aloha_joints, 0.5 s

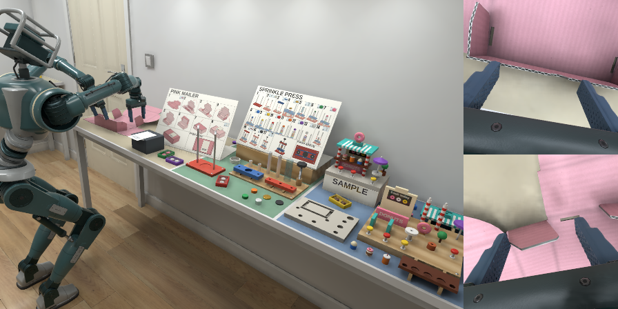R joints 107 2 -117 56 -62 78 -47, 567 -16 57, 3 0 -100, -100 -7 -3, 79. L joints 120 33 -114 122 -90 71 -90, 411 106 74, 30 2 -95, 6 -100 0, 95. Torso joints 257. Base. Camera -488 -1514 600, 74 55 -39, 62 -78 7
[2.090, 0.581, -1.987, 2.138, -1.571, 1.242, -1.568, 0.86, 1.865, 0.032, -2.047, 0.981, -1.080, 1.358, -0.812, 0.72, 0.257, 0.000, 0.000, 0.000]

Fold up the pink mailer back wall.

[2.063, 0.574, -2.005, 2.118, -1.575, 1.230, -1.572, 0.87, 1.952, 0.120, -2.030, 1.244, -1.071, 1.339, -0.671, 0.70, 0.256, 0.000, 0.000, 0.000]
